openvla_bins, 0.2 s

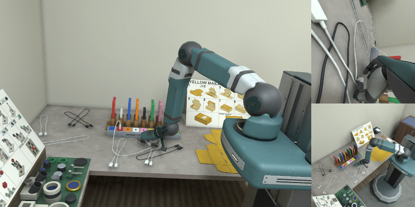R -35 216 1376, 4 57 82, -95 -23 21, 17, tips 17 25 106, 17 69 108, 6 44 74. Base. Camera 707, 10 -93 -37

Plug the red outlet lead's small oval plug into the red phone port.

128 130 129 128 128 128 45 128 128 128 128 128 128 128 128 128 128 128 128
